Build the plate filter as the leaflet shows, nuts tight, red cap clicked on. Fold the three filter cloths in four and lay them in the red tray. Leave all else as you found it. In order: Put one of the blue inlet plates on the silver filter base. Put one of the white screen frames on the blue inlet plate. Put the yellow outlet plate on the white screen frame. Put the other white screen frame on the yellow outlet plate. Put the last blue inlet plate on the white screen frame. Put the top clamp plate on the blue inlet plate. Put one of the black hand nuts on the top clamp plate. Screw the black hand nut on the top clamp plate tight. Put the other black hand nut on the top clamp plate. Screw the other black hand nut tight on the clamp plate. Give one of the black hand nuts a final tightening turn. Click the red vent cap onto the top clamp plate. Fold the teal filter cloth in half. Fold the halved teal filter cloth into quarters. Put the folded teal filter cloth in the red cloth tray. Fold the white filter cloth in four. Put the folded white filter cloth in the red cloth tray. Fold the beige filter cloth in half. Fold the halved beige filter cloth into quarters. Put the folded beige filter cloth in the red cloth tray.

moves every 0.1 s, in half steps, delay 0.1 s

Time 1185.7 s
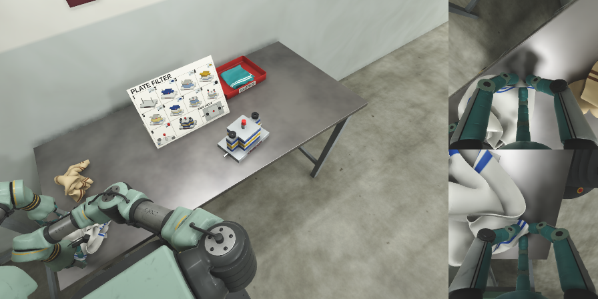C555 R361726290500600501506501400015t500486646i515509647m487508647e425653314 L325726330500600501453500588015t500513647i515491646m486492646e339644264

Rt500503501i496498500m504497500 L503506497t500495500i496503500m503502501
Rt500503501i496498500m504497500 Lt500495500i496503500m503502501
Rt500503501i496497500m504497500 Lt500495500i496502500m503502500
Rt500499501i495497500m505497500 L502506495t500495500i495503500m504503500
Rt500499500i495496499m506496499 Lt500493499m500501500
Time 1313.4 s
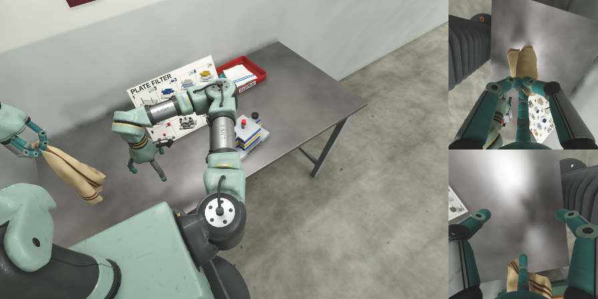C555 R430683362500600500471500404119t500432647i558534646m441534647e497621382 L371624341499600500403499524000t500506647i505494646m491495646e334581284

hold
hold
hold
hold
hold
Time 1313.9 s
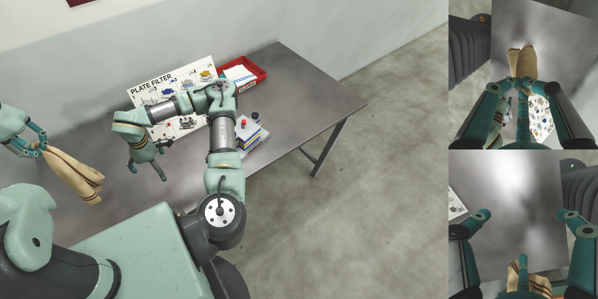C555 R430683362500600500471500404119t500432647i558534646m441534647e497621382 L371624341499600500403499524000t500506647i505494646m491495646e334581284

hold
hold
hold
hold
hold
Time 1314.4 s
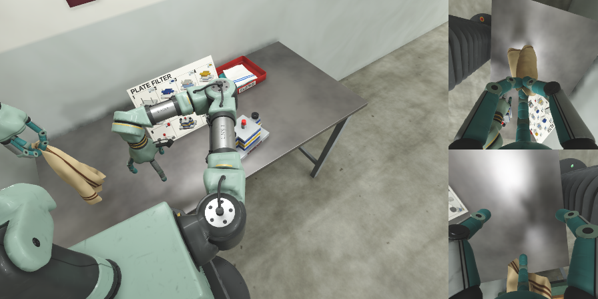C555 R430683362500600500471500404119t500432647i558534646m441534647e497621382 L371624341499600500403499524000t500506647i505494646m491495646e334581284

hold
hold
hold
hold
hold
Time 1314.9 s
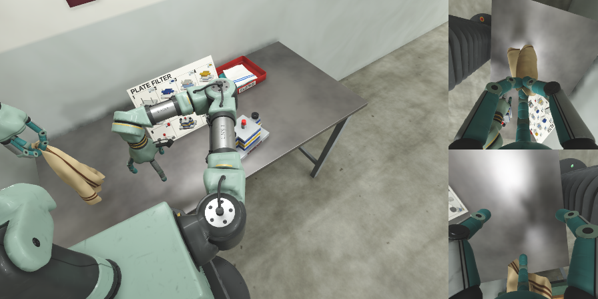C555 R430683362500600500471500404119t500432647i558534646m441534647e497621382 L371624341499600500403499524000t500506647i505494646m491495646e334581284

hold
R499498498496500506500t500505500i496498500m503498500
R498498501493502509500t500506500i495497500m508495500
R494500502486504518500m504498500
R493500503481504524500i495497500m504498500
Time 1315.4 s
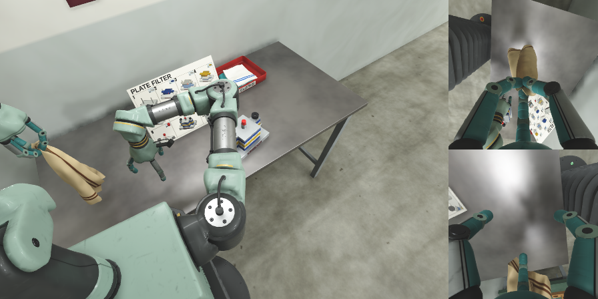C555 R429683362497600498471497404110t500437647i555532646m446531647e498622382 L371624341499600500403499524000t500506647i505494646m491495646e334581284

R488502502477506530500i496498500m503498500
R488502502474506533500t500501500
R485502501471506537500t500503500
R486502503471506537500t500499500i499499500
R484502504471508537500t500506500i490494500m509495500
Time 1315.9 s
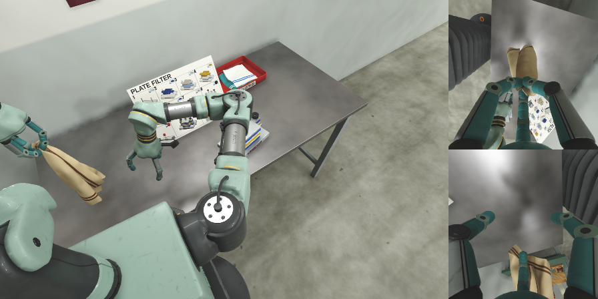C555 R426684362477596482470476408102t500440647i551529646m449529647e508631381 L371624341499600500403499524000t500506647i505494646m491495646e334581284

R484502504471508537500t500502500i499500500m501500500
R484504502472508539500t500507500i493496500m507496500
R484504502472508539500t500499500i505503500m496502500
R484504502472508539500t500499500i504502500
R484504502470508539500m495503500
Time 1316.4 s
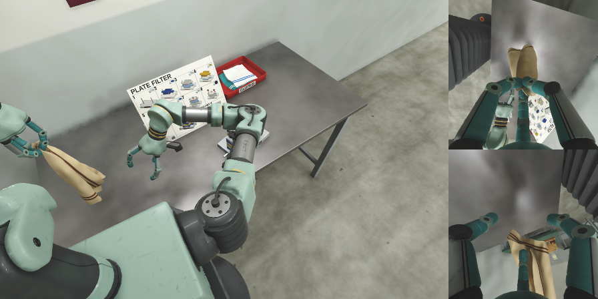C555 R422684363451580465476449417096t500443647i548528647m452527647e520645376 L371624341499600500403499524000t500506647i505494646m491495646e334581284

R484504502470506539500
R484504504471506537500
R484504504474506533500
R486504503477506530500
R489502500483506523500
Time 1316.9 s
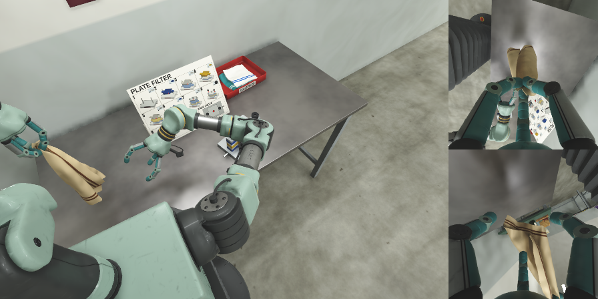C555 R418685363433558454487430430100t500442647i550529647m450529647e525656370 L371624341499600500403499524000t500506647i505494646m491495646e334581284

R491502499487504518500
R495500498492504512500 L500498496
R497498497496502506500
hold
hold
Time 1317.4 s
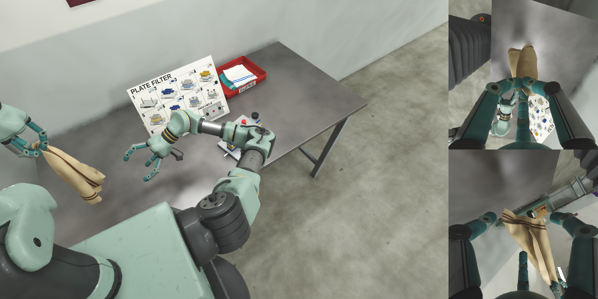C555 R417685364427550453491425434100t500442647i550529647m450529647e526660368 L371624341499600500403499524000t500506647i505494646m491495646e334581284

hold
hold
hold
hold
R499496496
hold
hold
hold
R500498496
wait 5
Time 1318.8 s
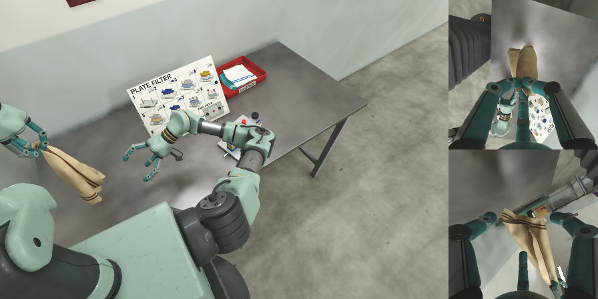C555 R417685363427550453491425434100t500442647i550529647m450529647e526660368 L371624341499600500403499524000t500506647i505494646m491495646e334581284

hold
R504496499501498497500t500497500i502501500m498501500 L504498499502504499500
R507496502505498496500t500490500i509505500m491505500 L504498500502510499500
R512496504508498493500 L510498503502518499500
R517496504512496491500 L512498504500526500500
R521496505513496489500 L515498505500532500500
R524494508514496486500 L515498507500536500500
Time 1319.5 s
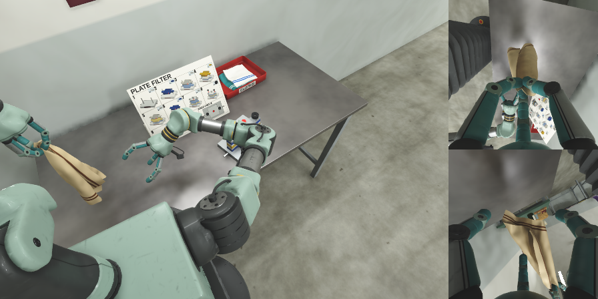C555 R419685364431555454489429431120t500432647i558534647m441534647e527657369 L373624342500600501407499536000t500506647i505494646m491495646e334581285

R527492509516496485500 L517500506500538500500
R526494507516494485500 L518500508500540500500
R526494507516494485500 L518502508500540500500
R524494506516494485500 L516502509500540500500
R524494506517494483500 L515502507499540498500
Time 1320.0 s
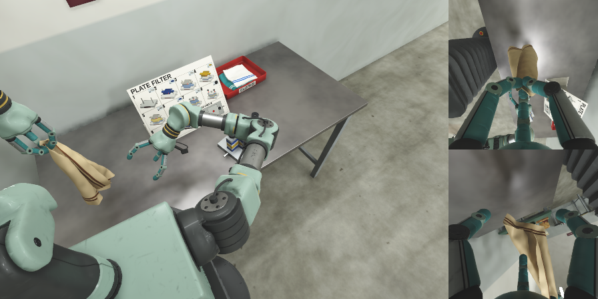C555 R424685367438566458485438423120t500432647i559534647m441534647e528651371 L376625345500600500419500559000t500506647i505494646m491495646e337580288

R524494506517494483500 L515502507499540498500
R524494506518494485500 L515502505501540497500
R524494506516494485500 L515502505502540499500
R524492506516496485500 L515502505502540499500
R521494505516496485500 L515502507500542500500
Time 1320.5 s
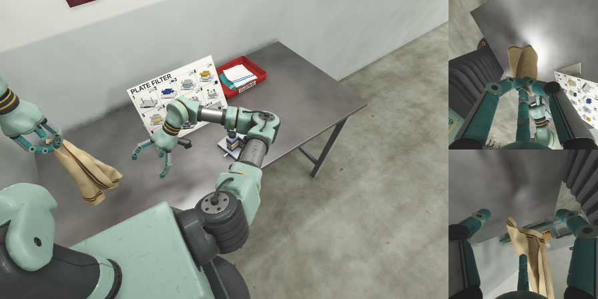C555 R429684368447576464483448416120t500432647i559534647m441534647e529645373 L379625346501600500438500578000t500506647i504494646m491495646e338579290

R521492505518496485500 L515502507500540500500
R521494505518494485500 L515504507500540500500
R521494505515494484500 L513504506500540500500
R521494505515494484500 L513504506500540500500
R522494502513492484500 L513504506500540500500
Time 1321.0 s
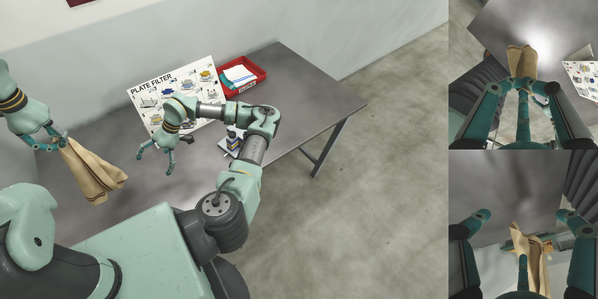C555 R434684370456585471481459411120t500432647i559534647m441534647e528640374 L382627348500600500461501592000t500506647i505494646m491495646e341579292

R523494504514492486500 L515502505502540499500
R524494506513492484500 L515502505502540499500
R524494506514492486500 L515504505502540499500
R524494506513492484500 L515504507500540500500
R523494504513492484500 L515506507500540500500
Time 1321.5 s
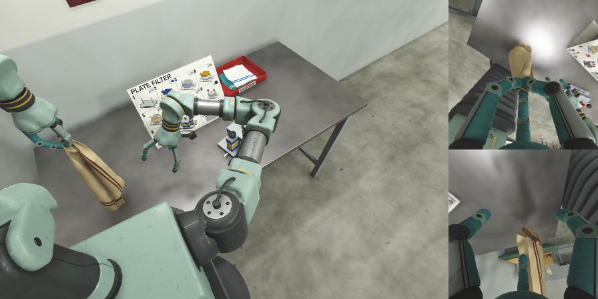C555 R438683372466591477482470406120t500432647i559534647m441534647e528635376 L385628350501600500487500599000t500506647i505494646m491495646e343579294

R521494505513492484500 L515506507500540500500
R520494503513492484500 L513506506500540500500
R520494503514492486500 L512506504500540500500
R518494502512492487500 L512508504500540500500
R516494503514492486500 L510510503500540500500
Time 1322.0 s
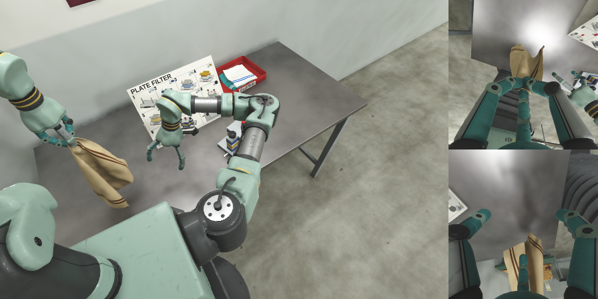C555 R443683373476596484485480403120t500432647i559534647m441534647e527631377 L388629352500600499515501599000t500506647i505494646m491495646e345579296

R515494499513492484500 L510510503502540499500
R512494498513492484500 L505512502502540499500
R509496495513494484500 L504514499502540499500
R506496493511492485500 L498520494500532500500
R503498490511490485500 L489526489500522500500
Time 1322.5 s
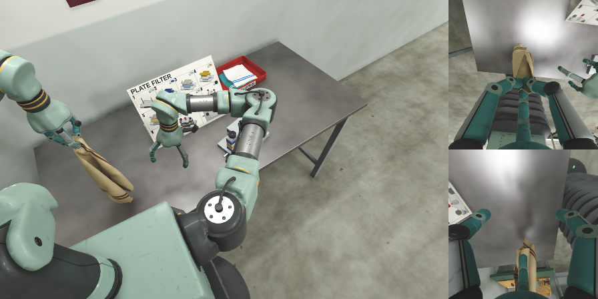C555 R446683374487599491488489401120t500432647i559534647m441534647e524627378 L389632353500600500540500592000t500506647i504494646m490495646e345580298

R503496490511488485500 L475538480500512500500
R500498489513488484500 L461552472
R501496491513488484500 L450560463
R499496492511490485500 L445564461
R499496492507490489500 L446562460
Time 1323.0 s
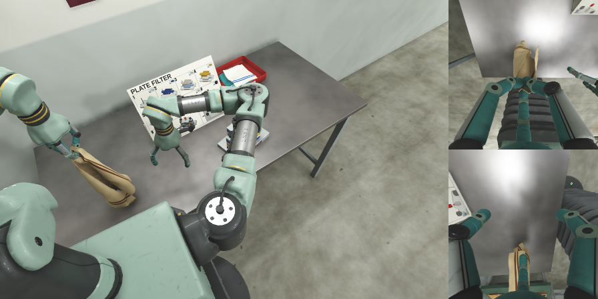C555 R446683373497600498495498400120t500432647i559534647m441534647e518623380 L382642348500600500545500589000t500506647i505494646m490495646e338586294

R498496494 L450560463
R498498494501494497500 L452558465
R496498495 L453556467
R493498494500494500500 L452556465
R493498492 L452554465
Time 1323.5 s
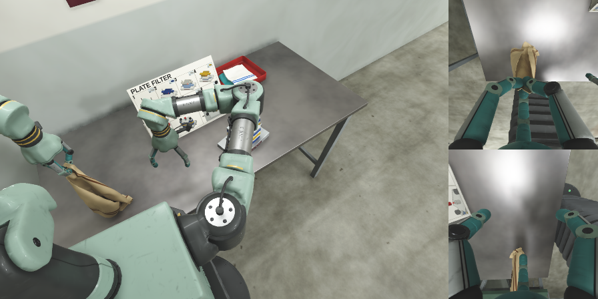C555 R446683372500600500499500400120t500432647i559534647m441534647e516622380 L373653343500600500545500589000t500506647i505494646m490495646e330592288

R490498491500494500500 L452554465
R490498491 L450554465
R490498491500496500500 L452556465
R490498491500496500500 L453556467
R490498491 L453556467
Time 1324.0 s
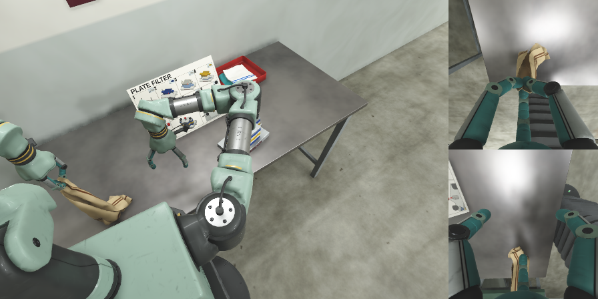C555 R444683371500600500502500400120t500432647i559534647m441534647e513622380 L363665336500600500545500589000t500506647i505494646m490495646e322601278

R489500489500496500500 L453556467
R489502489 L453554467
R489502489 L455554466
R489502489500498500500 L453554467
R489502489500496500500 L453554467
